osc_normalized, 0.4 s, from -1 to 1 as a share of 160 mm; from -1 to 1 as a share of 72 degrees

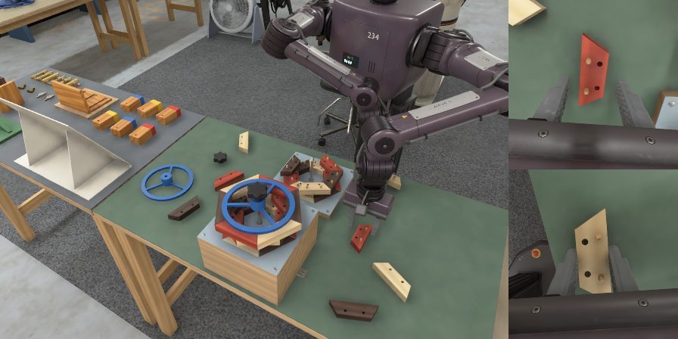R 244 222 29, -4 40 -91, 100 9 0, 32. L 487 293 56, 0 0 -100, 24 -97 0, 52. Base. Camera 1103 593 822, -49 -58 -65, -73 68 -5

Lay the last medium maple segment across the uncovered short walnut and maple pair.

[0.134, -0.227, 0.423, 0.001, 0.000, -0.335, 0.99, 0.000, 0.000, 0.000, 0.000, 0.000, 0.000, 0.06, 0.000, 0.000, 0.000]
